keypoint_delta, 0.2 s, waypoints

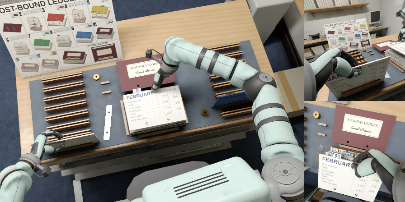R 13 1025 386, -41 44 -80, 8 89 45, 0, tips 17 49 94, 19 57 106, 4 56 107. L -298 991 201, 56 78 26, 29 11 -95, 13, tips 13 -27 105, 17 -52 105, 4 -53 105. Base. Camera 1132, 1 95 33, 100 -1 0

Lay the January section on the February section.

R499504497501504501502511507t500507495i500495499m500493497 L500507498501500495498499504t500500500m500501500 B500500500
